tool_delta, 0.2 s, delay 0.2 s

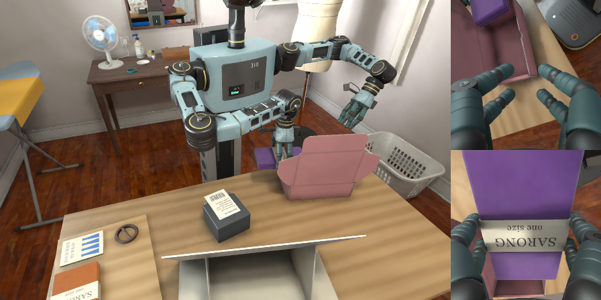R 193 606 782, -1 100 0, -4 0 100, 101, tips 19 -60 132, 19 57 133, -19 58 133, -19 -59 133. L 459 536 889, -52 81 -28, 17 41 90, 27, tips 19 22 131, 19 -22 131, -19 -22 131, -19 22 131. Base. Camera 1520, -1 60 80, 100 2 0

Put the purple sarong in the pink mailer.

R385486507500498497485t500506501i500488502m500487502r500517504 L500500500500500500499t500501500i500500500m500500500r500500499 B500500500
